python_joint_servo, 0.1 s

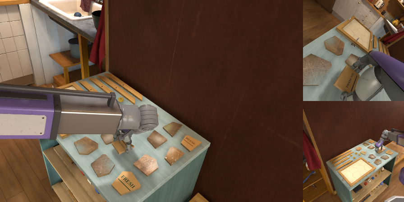R joints 9 75 139 35 -88 -113, 611 14 56, 0 -1 -100, -16 99 -1, 57, tips 16 9 122, 24 81 123, 6 80 123, -8 30 72, -18 31 64. Torso joints 696. Base. Camera 339 -550 719, 46 67 -58, 86 -50 10
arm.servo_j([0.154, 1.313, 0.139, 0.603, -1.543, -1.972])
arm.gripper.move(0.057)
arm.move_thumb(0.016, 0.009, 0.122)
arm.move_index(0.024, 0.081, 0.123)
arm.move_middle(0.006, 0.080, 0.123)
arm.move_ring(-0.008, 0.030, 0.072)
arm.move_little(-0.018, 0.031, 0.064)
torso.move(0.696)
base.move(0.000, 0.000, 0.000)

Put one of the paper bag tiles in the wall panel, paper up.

arm.servo_j([0.077, 1.332, 0.089, 0.647, -1.331, -1.645])
arm.gripper.move(0.042)
arm.move_thumb(0.015, 0.012, 0.121)
arm.move_index(0.024, 0.080, 0.123)
arm.move_middle(0.006, 0.076, 0.122)
arm.move_ring(-0.008, 0.029, 0.070)
arm.move_little(-0.017, 0.032, 0.065)
